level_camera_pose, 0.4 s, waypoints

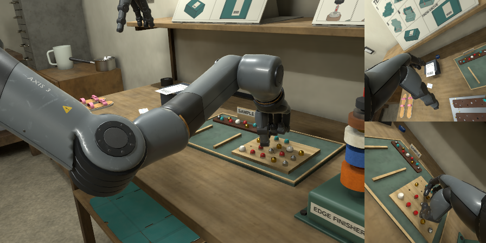R 181 349 747, 0 100 0, 51 0 86, 8, tips 17 30 108, 25 63 109, 6 44 75, -13 41 66. L -139 68 989, 0 100 0, -57 0 -82, 96, tips 17 13 122, 29 -106 123, 6 -107 125, -18 -107 121. Camera 392, -3 35 94, 100 8 0
R545587437500600500551500586008t500500500i500500500m500500500r500500500 L465517497500600500443500418096t500500500i500500500m500500500r500500500

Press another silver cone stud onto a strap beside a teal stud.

R547589436500600500551500586008
